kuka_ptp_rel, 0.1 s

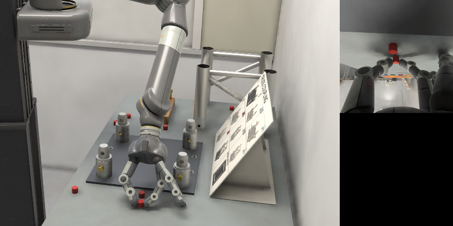R joints -17 97 -39 113 -13 -11 48, 309 -364 28, -15 -65 -74, 97 -25 2, 14, tips 0 -21 176, 30 112 167, 0 16 178, -30 109 169. Torso joints 984. Base. Camera 237 -1446 775, 12 91 -41, 99 -11 4

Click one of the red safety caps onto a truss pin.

PTP_REL {A1 0.00, A2 -0.18, A3 -0.03, A4 0.11, A5 -0.07, A6 0.04, A7 -0.06}
GRIP(0.0)
SET_thumb({thumb_x 0.0, thumb_y 2.0, thumb_z -0.1})
SET_middle({middle_x 0.0, middle_y -3.2, middle_z -0.7})
